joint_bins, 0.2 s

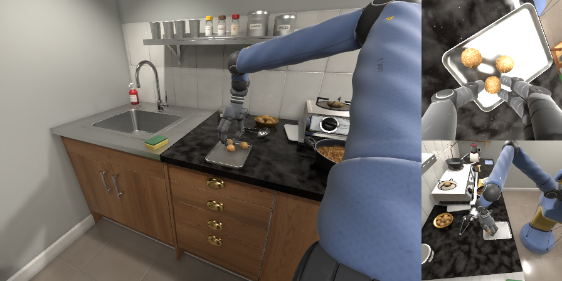R joints -17 125 4 94 -66 44 31, 638 -674 35, -1 22 -98, 21 96 21, 27, tips 0 -25 177, 15 26 178, -15 23 178. Torso joints 415. Base. Head -43 26. Camera 121 -70 422, 66 -61 -44, -68 -73 0

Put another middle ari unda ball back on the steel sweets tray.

128 128 128 128 128 128 128 51 128 124 128 128 131 128 128 131 128 128 128 128 128 128 128
